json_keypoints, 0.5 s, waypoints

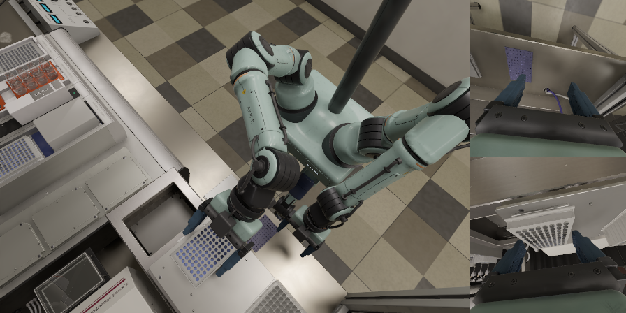R 529 97 1106, 67 1 -74, -1 100 0, 94. L 305 211 875, 28 0 -96, 0 100 0, 84. Camera 582 174 1698, -35 -29 -89, -74 66 7
{"right": {"points": [448.4, 96.1, 1195.3, 529.3, 40.0, 1106.3, 528.4, 153.6, 1106.3]}, "left": {"points": [271.5, 210.4, 990.1, 304.3, 262.9, 874.8, 304.8, 158.5, 874.7]}}

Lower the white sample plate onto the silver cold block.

{"right": {"points": [407.4, 86.6, 1225.5, 487.7, 29.8, 1136.4, 487.7, 143.4, 1136.4]}, "left": {"points": [272.0, 210.2, 989.4, 304.7, 262.7, 874.1, 305.3, 158.4, 874.0]}}
